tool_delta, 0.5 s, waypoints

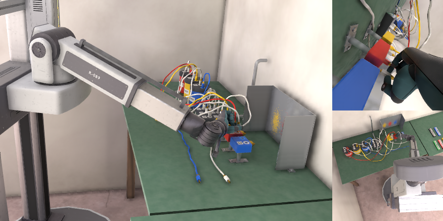R 324 596 1344, 93 10 36, -36 0 93, 0, tips 16 37 105, 19 57 104, 7 33 70, -8 29 65, -17 31 57. Base. Camera 1518, 2 38 93, 100 -5 0

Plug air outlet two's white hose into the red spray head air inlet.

R491500500500500500500t504518485i503486491m500500500r499501499l501500501 B500500500
